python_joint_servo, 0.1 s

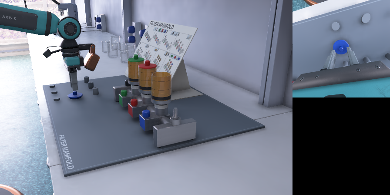R joints -7 -11 116 0 76 6, 529 55 57, 0 0 -100, -2 100 0, 36. Base. Camera 410 -1029 391, 34 87 -35, 93 -37 -2
arm.servo_j([-0.117, -0.200, 2.017, 0.000, 1.321, 0.098])
arm.gripper.move(0.036)
base.move(0.000, 0.000, 0.000)

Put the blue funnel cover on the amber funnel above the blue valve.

arm.servo_j([-0.117, -0.193, 2.049, 0.001, 1.283, 0.097])
